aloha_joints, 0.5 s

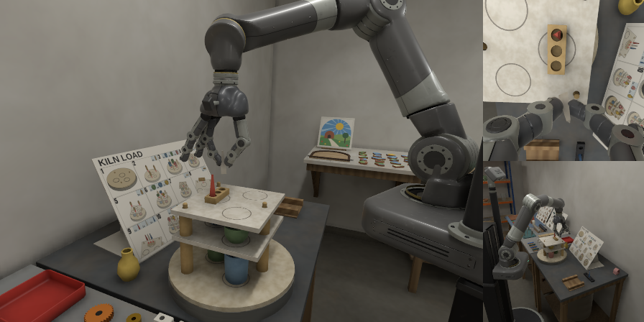R joints -2 26 62 96 -50 86 15, 403 399 283, 2 0 -100, 87 50 2, 3, tips 0 -12 176, 30 100 175, 0 14 178, -30 95 176. Torso joints 767. Base. Camera -150 767 441, 77 -59 -24, -60 -80 2
[-0.043, 0.454, 1.081, 1.674, -0.876, 1.497, 0.262, 0.02, 0.000, -0.012, 0.176, 0.030, 0.100, 0.175, 0.000, 0.014, 0.178, -0.030, 0.095, 0.176, 0.767, 0.000, 0.000, 0.000]

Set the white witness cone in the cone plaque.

[-0.178, 0.499, 1.073, 1.666, -0.909, 1.472, 0.410, 0.00, 0.000, -0.005, 0.173, 0.030, 0.099, 0.175, 0.000, 0.003, 0.174, -0.030, 0.095, 0.176, 0.766, 0.000, 0.000, 0.000]
